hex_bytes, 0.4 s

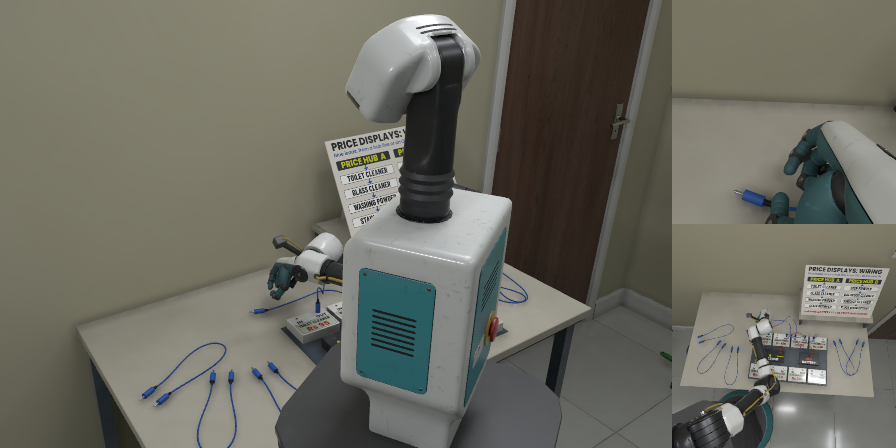R -151 849 1398, -49 86 -13, -26 0 97, 9, tips 17 30 106, 17 65 108, 6 43 74, -10 40 66, -21 39 60. Base. Camera 899, 1 42 91, 100 -2 0

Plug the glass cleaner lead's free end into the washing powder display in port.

8547DD97E800800800E7A800800800800800800800800800800800800800800800800800800
